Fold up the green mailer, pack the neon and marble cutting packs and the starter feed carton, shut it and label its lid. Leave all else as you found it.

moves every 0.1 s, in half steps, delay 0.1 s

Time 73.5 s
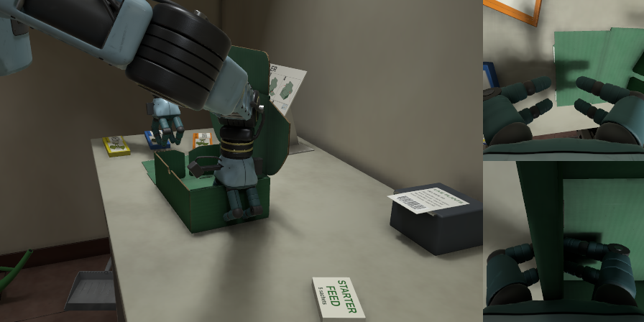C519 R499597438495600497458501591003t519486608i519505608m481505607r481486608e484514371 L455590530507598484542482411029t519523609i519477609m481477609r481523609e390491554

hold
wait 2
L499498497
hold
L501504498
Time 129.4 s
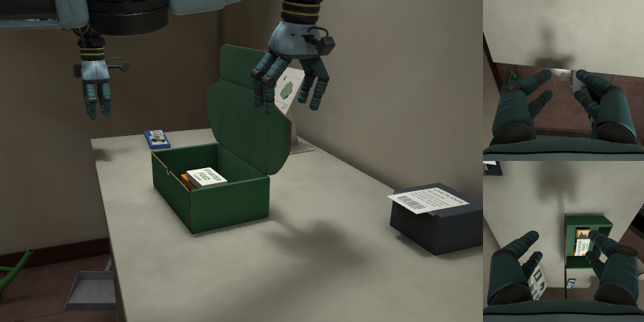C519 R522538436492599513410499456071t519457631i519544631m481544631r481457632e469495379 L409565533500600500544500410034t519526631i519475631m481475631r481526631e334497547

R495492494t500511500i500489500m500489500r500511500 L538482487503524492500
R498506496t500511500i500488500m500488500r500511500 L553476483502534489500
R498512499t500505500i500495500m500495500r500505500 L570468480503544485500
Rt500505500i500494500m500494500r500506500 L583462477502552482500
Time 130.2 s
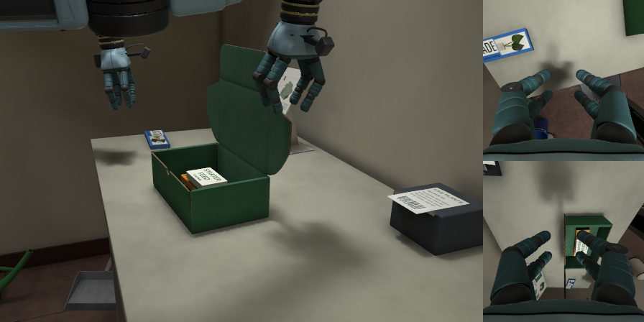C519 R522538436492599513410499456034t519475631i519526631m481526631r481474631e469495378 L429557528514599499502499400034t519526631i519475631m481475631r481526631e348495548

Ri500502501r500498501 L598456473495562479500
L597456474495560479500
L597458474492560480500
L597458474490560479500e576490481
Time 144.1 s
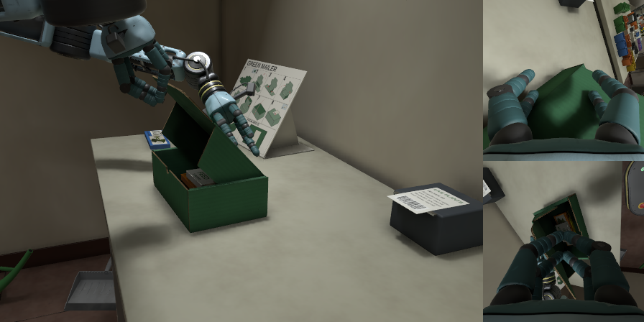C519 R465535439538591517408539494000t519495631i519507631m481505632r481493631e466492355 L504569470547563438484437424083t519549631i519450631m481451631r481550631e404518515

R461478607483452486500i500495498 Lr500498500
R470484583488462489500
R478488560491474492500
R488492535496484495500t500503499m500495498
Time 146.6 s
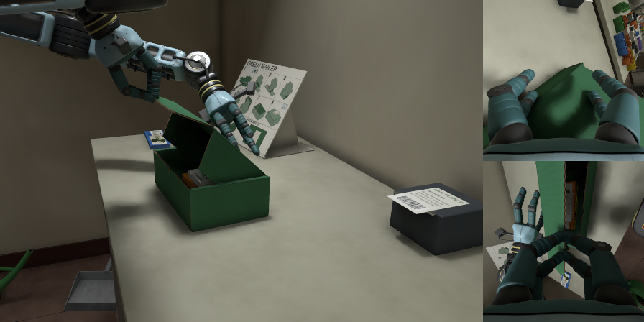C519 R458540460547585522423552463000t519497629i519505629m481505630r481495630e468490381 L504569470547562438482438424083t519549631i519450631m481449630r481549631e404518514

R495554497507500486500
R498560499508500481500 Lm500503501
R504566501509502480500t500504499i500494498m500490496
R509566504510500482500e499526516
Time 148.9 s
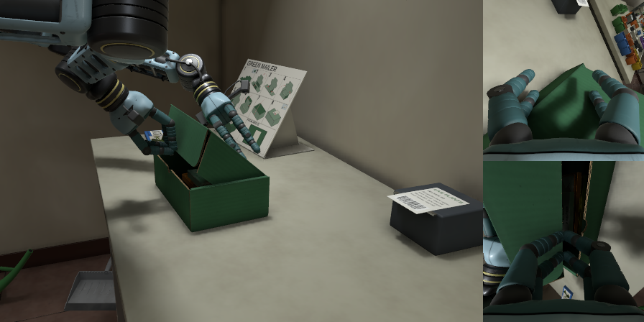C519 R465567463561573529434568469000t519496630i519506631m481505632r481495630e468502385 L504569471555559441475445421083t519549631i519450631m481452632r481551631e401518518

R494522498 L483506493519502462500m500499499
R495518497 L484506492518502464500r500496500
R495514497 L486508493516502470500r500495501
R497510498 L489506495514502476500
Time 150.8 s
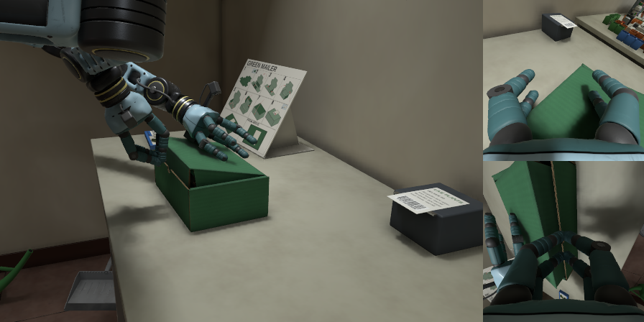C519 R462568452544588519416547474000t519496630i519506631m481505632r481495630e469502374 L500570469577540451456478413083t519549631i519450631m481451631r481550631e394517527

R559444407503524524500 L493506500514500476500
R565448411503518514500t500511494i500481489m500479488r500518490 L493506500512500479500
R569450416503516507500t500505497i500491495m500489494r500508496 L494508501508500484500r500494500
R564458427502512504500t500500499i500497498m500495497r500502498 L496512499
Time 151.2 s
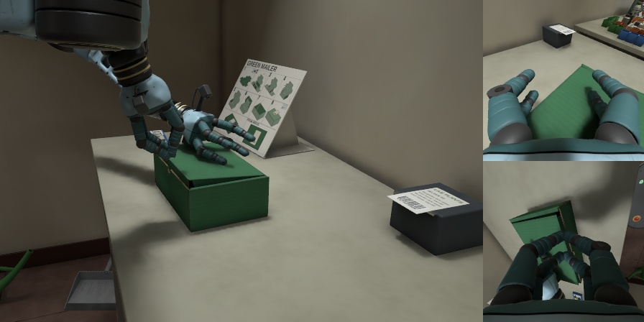C519 R471559436532594515407534488000t519496630i519506631m481505632r481495630e466498353 L499570468582532453453490412083t519549631i519450631m481451631r481549631e397513526

R551466443502508501500m500496497r500502498 L497514501
R536476461500506500500i500497498 L499514502r500495500
Rr500503499
R507494493 L498508503
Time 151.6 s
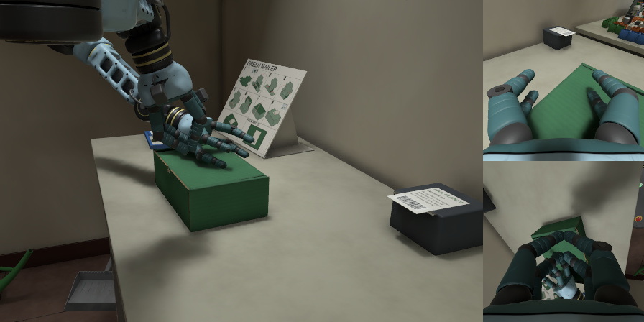C519 R480553425531594515405532494000t519494630i519507630m481506631r481493630e461496341 L499571468583530453453493412083t519549631i519450631m481451631r481548631e397514526

Ri500497499 Lr500496501
R500500500500500500500m500496498
Lr500497501
R502500501t500501500r500503499 L499504502t500495500i500504499m500506500r500492500
R517504500499500497500t500496501i500502500m500502500r500498500 L498494503i500504500r500494500
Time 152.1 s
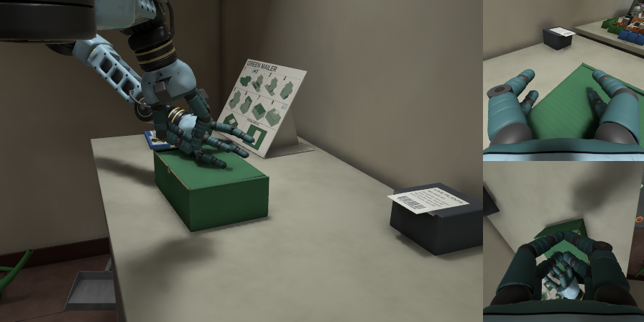C519 R481552424531594514405532494000t519494630i519508630m481506631r481493630e460496341 L499571468583530453453493412083t519549631i519451631m481451631r481548631e397514526

R540508498499500494500t500487501i500511501m500512501r500488501 L497478505t500495500i500504500m500506500r500495500
R572516493498498489500t500482501i500517501m500519501r500482501 L496458507t500495500i500505500m500506500r500495500
R596522490497498483500t500486500m500516500e503502507 L495442504t500495500i500505500m500506500r500495500e499474512
R615526487496496481500r500491500e507502512 L495440504t500495500i500505500m500506500r500495500e498452513
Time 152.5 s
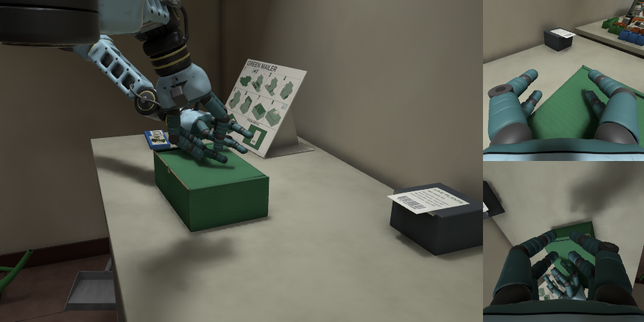C519 R490554424534593514407535494023t519480631i519519631m481519632r481481631e461496341 L499568469583530454453494412070t519542631i519456631m481458631r481543631e396512527

R627528484496496478500i500503500r500497500 L496450502t500495500i500505500m500506500r500495500
R631530485496496478500m500501500 L496470502t500495500i500505500m500505500r500495500
R633530486497498476500t500501500r500501500 L497484501t500495500i500505500m500505500r500495500
R634528487495498475500m500499500 Lt500495500i500505500m500505500r500495500
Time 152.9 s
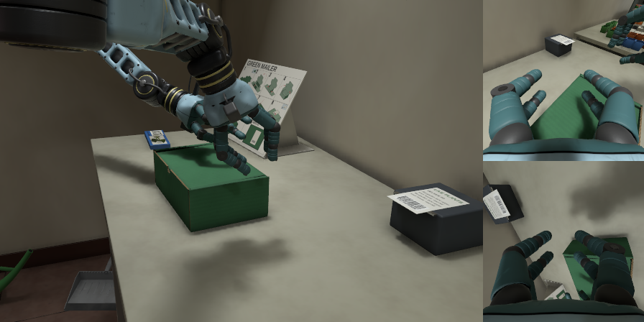C519 R511559422544589512411545491032t519476631i519524632m481525631r481475631e462497343 L499561470583530454453494412059t519536631i519461631m481464631r481538631e396505529

R633528486495496475500 Lt500495500i500505500m500505500r500495500
R628526486497496476500i500499500m500499500r500501500 Lt500495500i500505500m500505500r500495500
R621526486496496478500 Lt500495500i500505500m500505500r500495500
R600520488498498482500 Lt500495500i500505500m500505500r500495500
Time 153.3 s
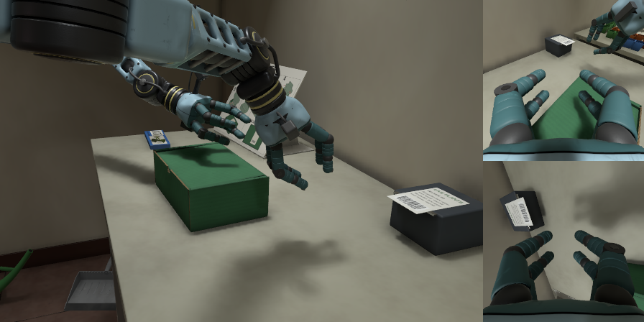C519 R534564420554583511418555488031t519477631i519524632m481524631r481476631e464500349 L499560470583530454453494412047t519530631i519467631m481469631r481532631e396504529

R573516492497498486500 Lt500495500i500505500m500505500r500495500
R544508496500500490500 Lt500495500i500505500m500505500r500495500
Lt500495500i500505500m500505500r500495500
Lt500495500i500505500m500505500r500495500
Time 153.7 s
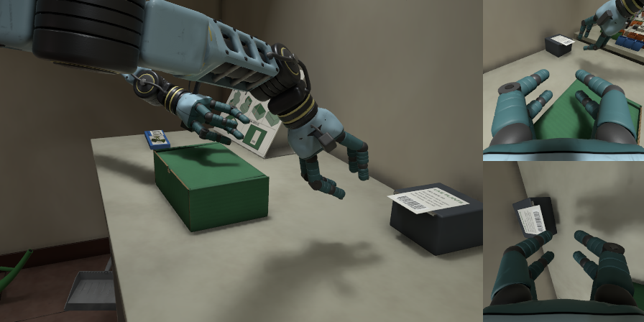C519 R546567418560580511422561486030t519477631i519523631m481523631r481477631e466503355 L499560470583530454453494412035t519524631i519472631m481475631r481527631e396504529

Lt500495500i500505500m500504500r500495500
Lt500495500i500505500m500504500r500495500
Lt500495500i500505500m500504500r500495500
Lt500495500i500505500m500504500r500495500
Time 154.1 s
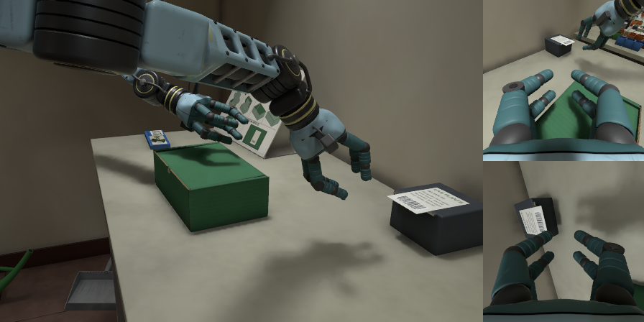C519 R547567418560579511422561487030t519477631i519523631m481523631r481477631e466503355 L499560470583530454453494412023t519518631i519478631m481480631r481521631e396504529

Lt500495500i500505500m500504500r500495500
R496496502 Lt500495500i500505500m500504500r500495500
Lt500495500i500505500m500504500r500495500
Lt500495500i500505500m500504500r500495500
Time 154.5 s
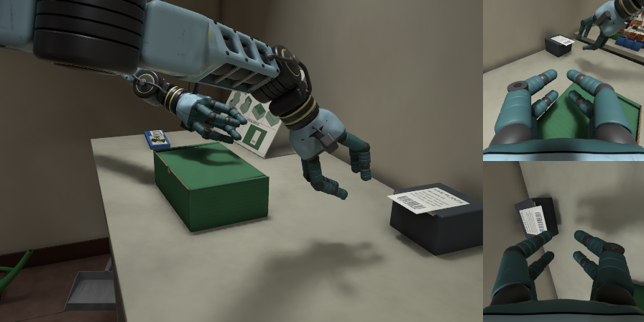C519 R546567419560579511422561487030t519477631i519523631m481523631r481477631e466503355 L499560470583530454453494412011t519512631i519484631m481485631r481515631e396504529

Lt500495500i500505500m500504500r500495500
Lt500495500i500505500m500504500r500495500
Li500505500m500504500r500495500
Li500505500m500504500r500495500
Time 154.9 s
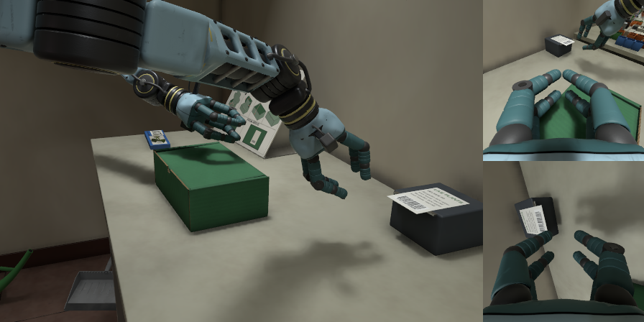C519 R546567419560579511422561487030t519477631i519523631m481523631r481477631e466503355 L499560470583530454453494412000t519505631i519490631m481489631r481510631e396504529

Li500506500m500504500r500495500 B500497502
Lm500504501 B502487508
Lt500497499i500504498m500501499r500498499 B504473517
Lt500495498i500506497m500505498r500495498 B506461525
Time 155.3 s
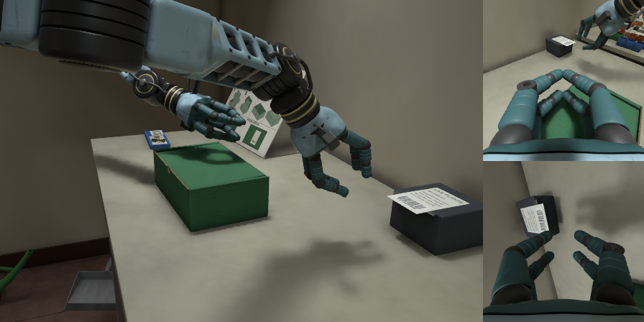C519 R548566420561579511423562485030t519477631i519523631m481523631r481477631e468503354 L499560470584530455455494411000t519506632i519492632m481492632r481506632e396504527

Lt500496498 B507452529
Lt500496498i500507497m500505498r500494498 B508448532
Lt500496498 B508448532
B507453530
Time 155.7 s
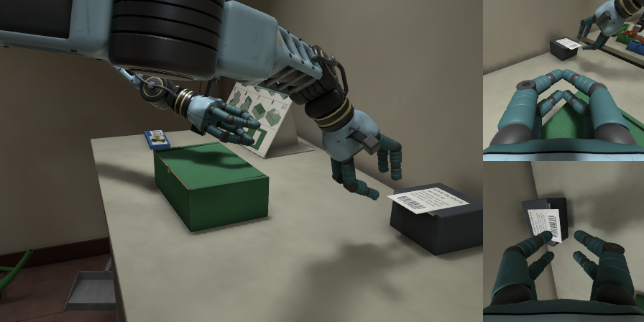C519 R560567418559579517424561479030t519477631i519523631m481523631r481477631e485503348 L508560464588530463463495407000t519505631i519493632m481493631r481505631e398504514

Li500506497 B506461524
Lt500497498r500495497 B504473517
B502487508
Lm500504498
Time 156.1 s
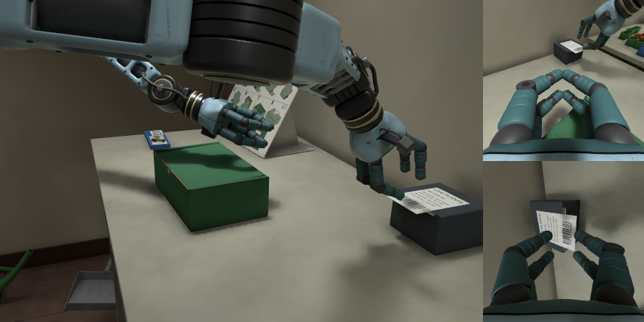C519 R569567419557579521426561474030t519477631i519523631m481523631r481477631e500503343 L513560461590531469469495405000t519505631i519493631m481493631r481505631e401504503

Li500505498
Lt500497499r500496498
hold
hold
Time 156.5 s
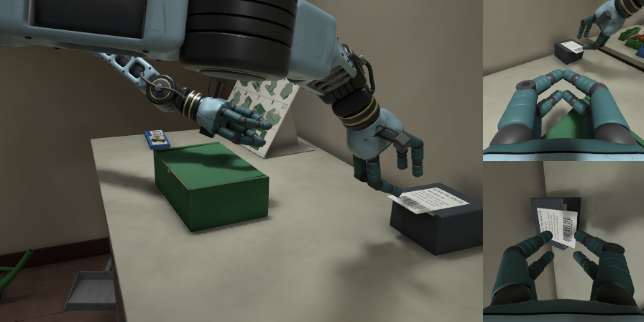C519 R568566420558579521426562473030t519477631i519523631m481523631r481477631e500503343 L512560462590530469469494405000t519505631i519493631m481492631r481505631e401504502

hold
hold
Lt500497498
hold
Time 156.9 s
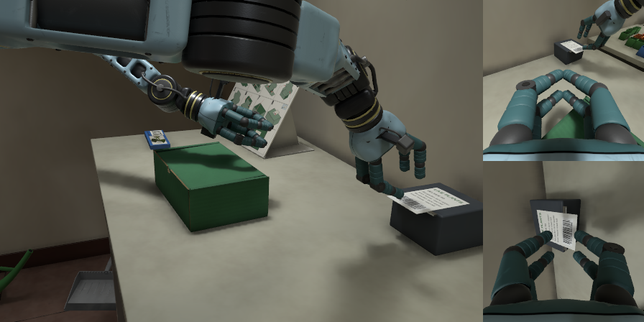C519 R569567419558579521426561473030t519477631i519523631m481523631r481477631e500503343 L513560461590530469469494405000t519505631i519493631m481493631r481505631e401504502

Lt500498499i500504498
Lt500498499m500503498
hold
Lr500496498
R497510501
R498526499500498500500
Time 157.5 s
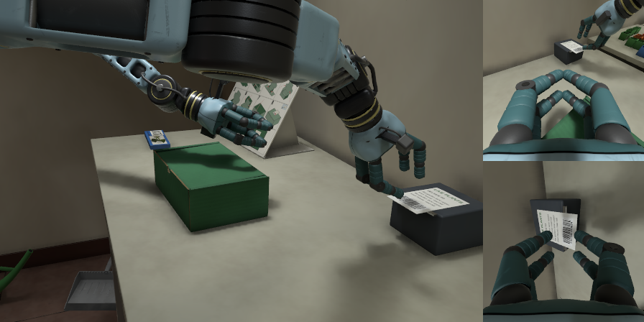C519 R569567419558579521426561473030t519477631i519523631m481523631r481477631e501503343 L513560462590530469469494405000t519506631i519493631m481492630r481505631e401504502

R498540499
R501548498
R504544501498498499500
R512534503 Lt500498499i500503498
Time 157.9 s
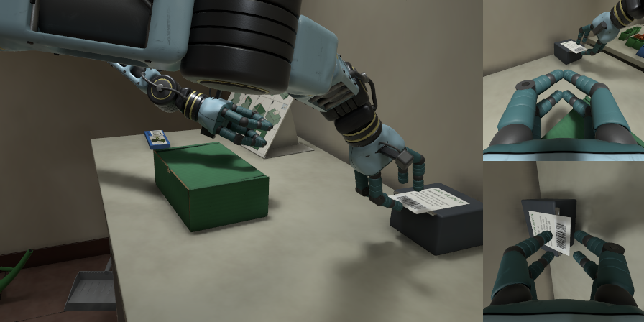C519 R569574419557579522426561473030t519477631i519523631m481523631r481477631e500505344 L513560462590530469469494405000t519506631i519493631m481492630r481505631e401504502

R515516506
R517500507 Lr500497498
R513492506
R505492503
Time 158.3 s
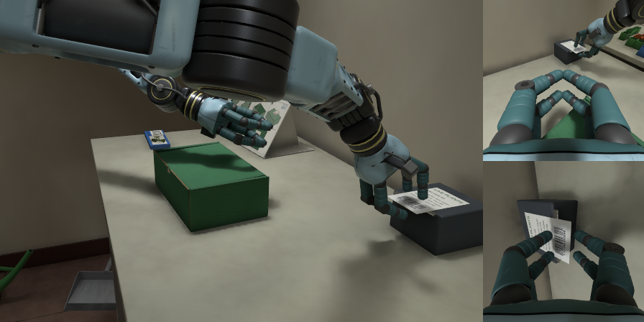C519 R572577420557579521426561472030t519477631i519523631m481523631r481477631e500508348 L513560462590530469469494405000t519506630i519493631m481492630r481505630e401504502

hold
hold
hold
R498492499t500502500i500497500m500497500r500503500
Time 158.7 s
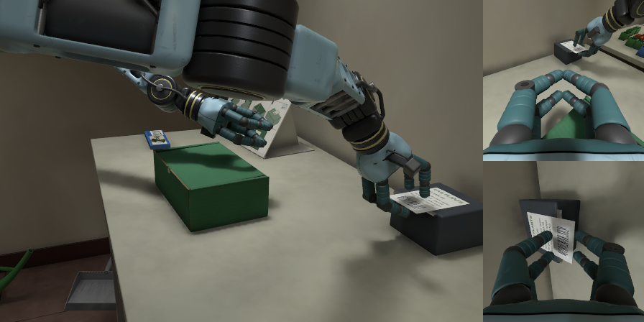C519 R573576421558579521426561472030t519477631i519523631m481523631r481477631e500508348 L513560462590530469469494405000t519506630i519492630m481492630r481505630e401504502

R498490499t500505500i500494500m500495500r500506500
R497488501i500494500m500495500
R497490501t500505500i500494500m500495500r500506500
Rt500505500i500494500m500495500r500506500
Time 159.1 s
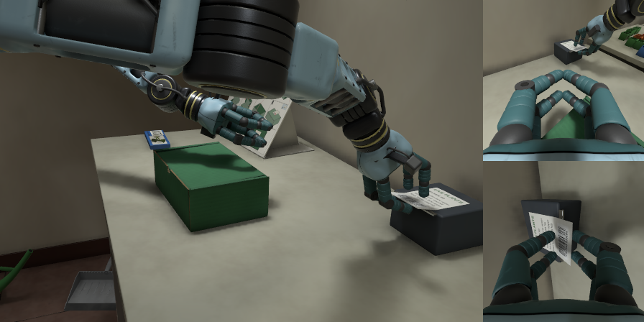C519 R573575421558579521426561472020t519481631i519518631m481519631r481482631e500507348 L513560462590530469469494405000t519506630i519492630m481492630r481505630e401504502

Rt500505500i500494500m500495500r500506500
Rt500505500i500494500m500495500r500506500
Rt500505500i500494500m500495500r500506500
Rt500505500i500494500m500495500r500506500
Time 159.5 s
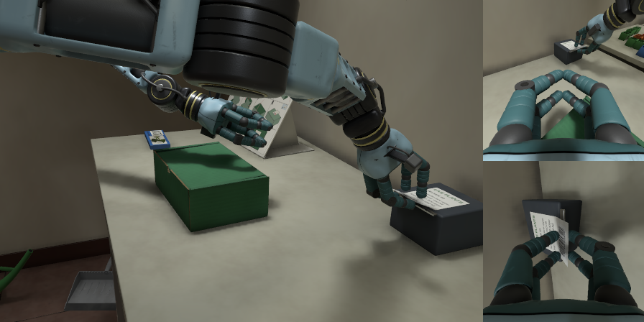C519 R573574421558579521426561472008t519487631i519511632m481513631r481489631e500507348 L513560462590530469469494405000t519506630i519492630m481492630r481505630e401504502

R497496501t500505500i500494500m500495500r500506500
R502488501t500505500m500495500r500505500
R505478503t500501500m500495500r500501499
R509470504t500502499i500493497m500496498r500506497
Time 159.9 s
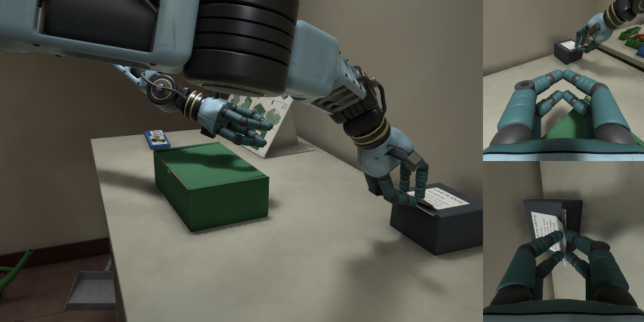C519 R573574421558579521426562472000t519492631i519508632m481508631r481493632e500507348 L513560462590530469469494405000t519506630i519492630m481492630r481505630e401504502

R509466504t500506497i500487493m500491495r500512494
R509464504t500510495i500483491m500487492r500518491
R511464505t500510495m500486493
R515458506
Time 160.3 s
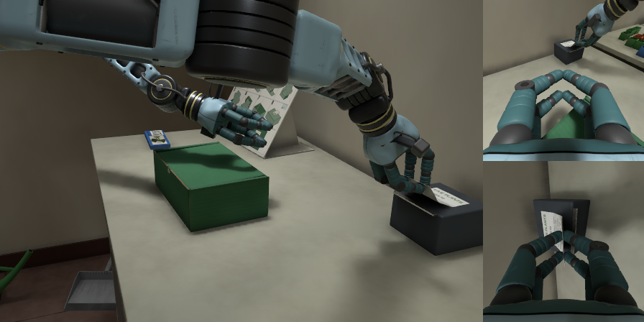C519 R575568422558579521426561472000t519493630i519505631m481506630r481494631e501505349 L513560462590530469469494405000t519506630i519492630m481492630r481505630e401504502

R517450507
R519442508
R520438509
R522436510
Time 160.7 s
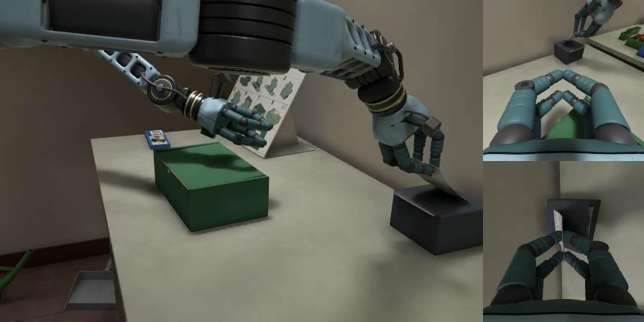C519 R579560423558579521426561472000t519493630i519505631m481506630r481495631e501503351 L513560462590530469469494405000t519506630i519492630m481492630r481505630e401504502

R523436509
R520442509501500498500
R514450507
R509466504
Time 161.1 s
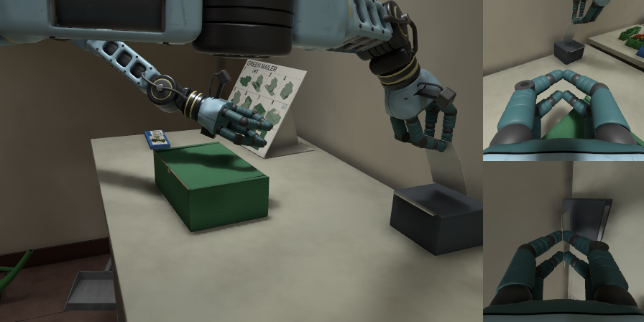C519 R583551425558579522426561472000t519493630i519505631m481506630r481495631e501500354 L513560462590530469469494405000t519506630i519492630m481492630r481505630e401504502

hold
hold
hold
hold
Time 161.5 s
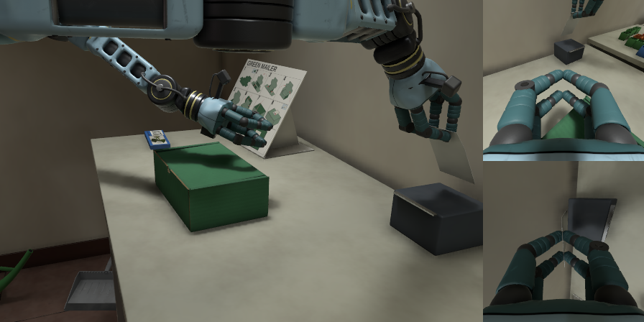C519 R584548425558579522426562472000t519493630i519505631m481506630r481495631e501498356 L513560462590530469469494405000t519506630i519492630m481492630r481505630e401504502

R478498504501500498500e500492490 L493498503502504504500m500503499
R458500512503500495500 L490496508505508511500
R427502523504498491500 L484494513509514518500
R404504531505498489500 L478492521514520526500
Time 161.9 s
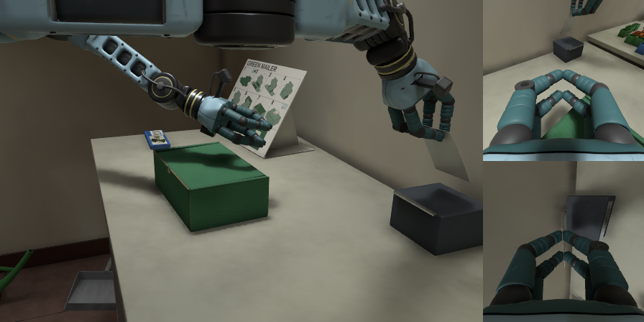C519 R580548426559577522428563473000t519493630i519505631m481506630r481495631e501497354 L512560462588534467467495406000t519506630i519492630m481492630r481505630e401504502

R385506538505498486500 L472494534519526537500
R374508540505498486500 L465494544524532543500
R370508542507498486500 L461492546527536545500
R370508542507498486500 L460490541529538546500
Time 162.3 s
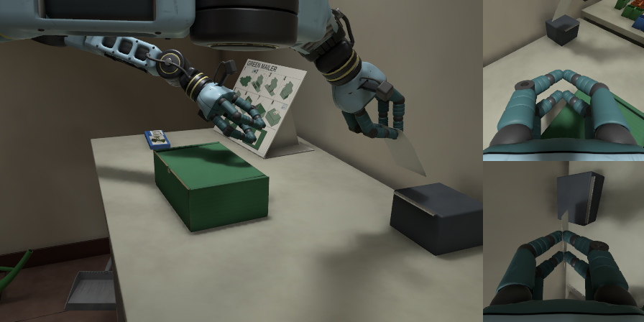C519 R562549432565572525433570474000t519493630i519505631m481506630r481495631e501497347 L508560468573555460454497411000t519506630i519492630m481492630r481505630e395509505

R370508542507496486500 L461490539532538546500
R370508542506496485500e501508527 L464490539535538545500
R369508544507496483500e500510539 L463490540538538543500
R369508544507498483500e500510550 L463492540540538541500
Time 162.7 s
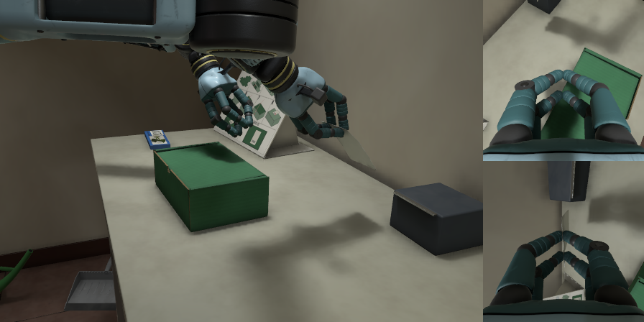C519 R541550439571564529440576476000t519493630i519505631m481506630r481495631e501499348 L501560475547578459436498423000t519506630i519492630m481492630r481505630e399504504

R369508544508498484500 L463492540542538538500
R370508542507498486500 L464492539546538536500
R370508542507498486500 L463492537548538533500
R370508542506498485500 L464492536547538530500
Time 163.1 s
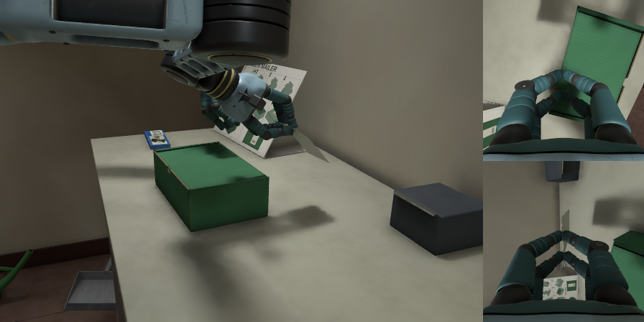C519 R519551447576556532448583478000t519493630i519505631m481506630r481495631e501501357 L495559482521594472421499438000t519506630i519492630m481492630r481505630e406497499

R370508542507496483500 L469494532544534525500
R370508542507496483500 L474494528537528520500
R375508541506498485500 L479496520529520515500
R385506538507498486500 L484496513521514512500
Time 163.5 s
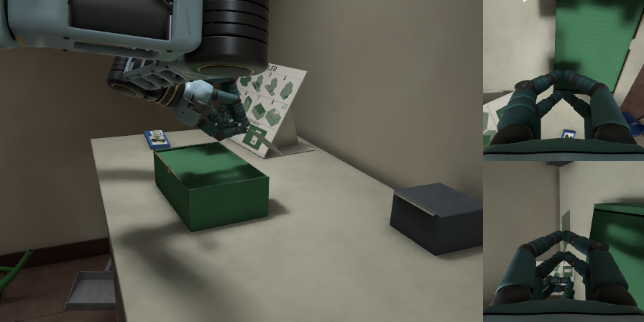C519 R498553454580547536457588481000t519493630i519505631m481506630r481495631e497506372 L489558488504600493411500454000t519506630i519492630m481492630r481505630e411492495

R405506530505498489500 L491498506513508506500
R429504522504498491500
R458502512
hold
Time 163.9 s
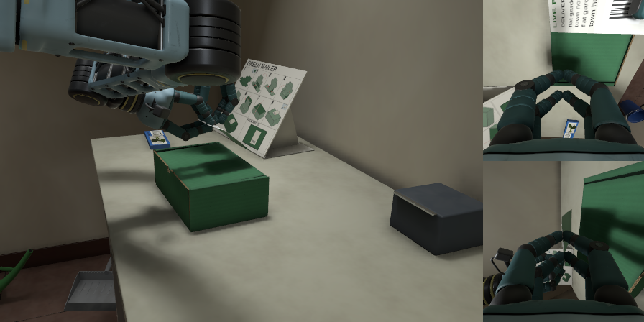C519 R483554459583541538463591483000t519493630i519505631m481506630r481495631e490510385 L488558490500600500409500458000t519506630i519492630m481492630r481505630e412491493

hold
hold
hold
hold
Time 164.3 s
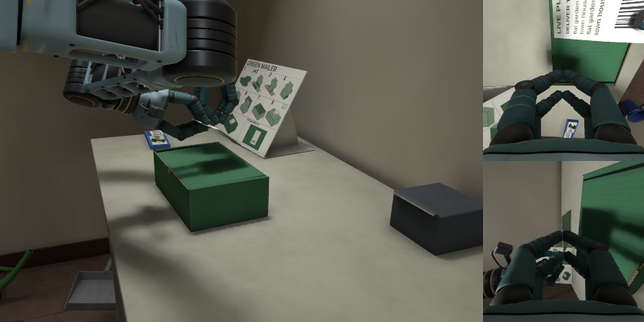C519 R482554460583540538463591483000t519493630i519505631m481506630r481495631e488511387 L488558490500600500409500458000t519506630i519492630m481492630r481505630e412491493

Lt500499499
R501500496
hold
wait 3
R495514497 L500500486
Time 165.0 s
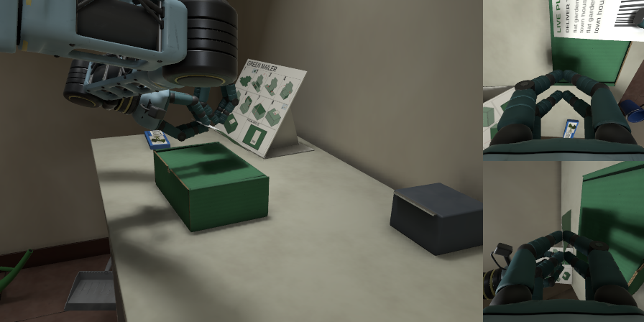C519 R482554459583541538463591483000t519493630i519505631m481506630r481495631e488511387 L488558490500600500409500458000t519506630i519493630m481492630r481505630e412491493

R493526496 L505502472
R493536493 L514502451
R495536494 L521504434
R492536494 L525510418500502500500t500498500
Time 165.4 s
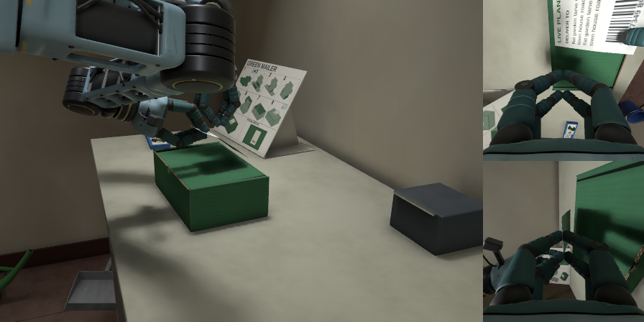C519 R481558459583540538463591483000t519493630i519505631m481506630r481495631e488513387 L490559485500600500409500458000t519506630i519493630m481492630r481505630e413491492

R488534492e490514508 L526518411
R486532493 L522528418
R484530492 L518536430t500498499
R484532492 L512536447
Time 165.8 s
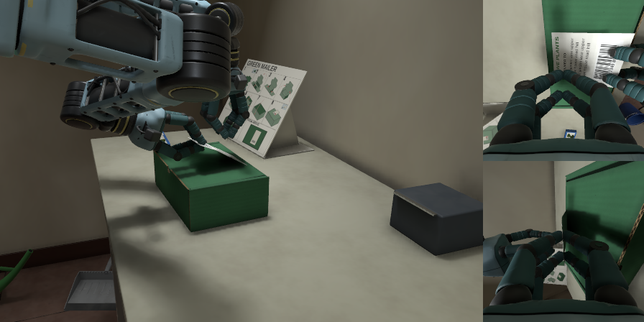C519 R480564458583540538463592483000t519493630i519505631m481506630r481495631e486516388 L494562471500600500409500459000t519506631i519493630m481492630r481505630e419493485

R483528493 L509532462
R489520495 L505532479
L501534491
L498536496
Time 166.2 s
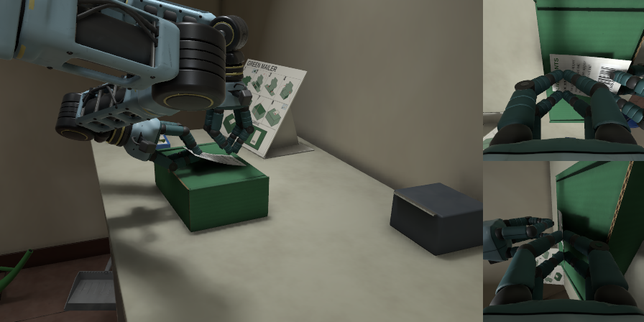C519 R477568457583540538463591483000t519493630i519505631m481506630r481495631e485518389 L496568466500600500409500459000t519506630i519493630m481492630r481505630e422496480

L497532498
L497526498
L498520499
L498512499
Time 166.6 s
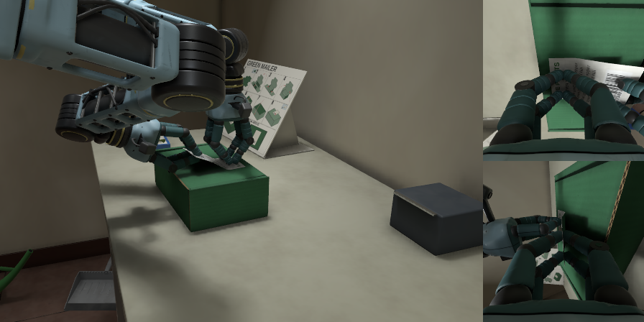C519 R477569457583541538463591483000t519493630i519505631m481506630r481495631e485519389 L496573465500600500409500459000t519506630i519493630m481492630r481505630e423499479

Lt500492497i500511495m500511495r500488495
Lt500486493i500520489m500520490r500480489
L497510501t500485492i500522487m500522488r500478487
Lt500485492
